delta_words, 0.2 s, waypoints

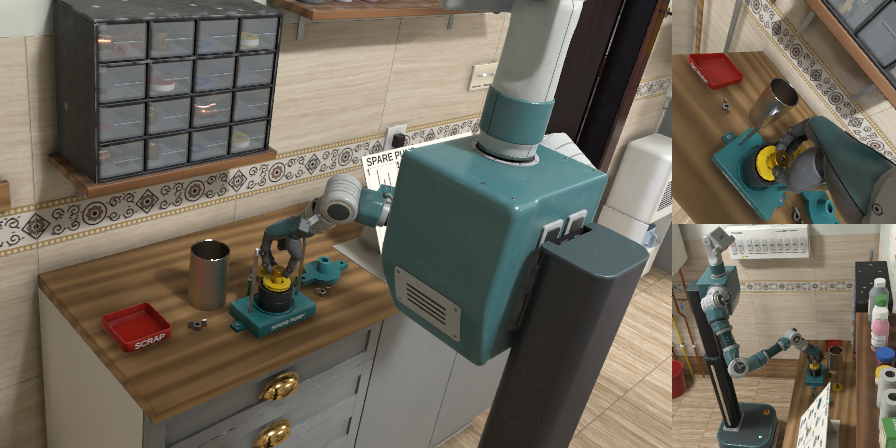R 0 756 1196, 1 100 2, -87 0 50, 18, tips 14 31 124, 24 64 126, 6 63 125, -10 42 56, -22 42 51. Base. Camera 1721, 7 47 88, 99 -15 0

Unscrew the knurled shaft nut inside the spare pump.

R left 1 near 1 ccw 23 close 15t503520493i498487496m500491496r500501499l501500500 B500500500
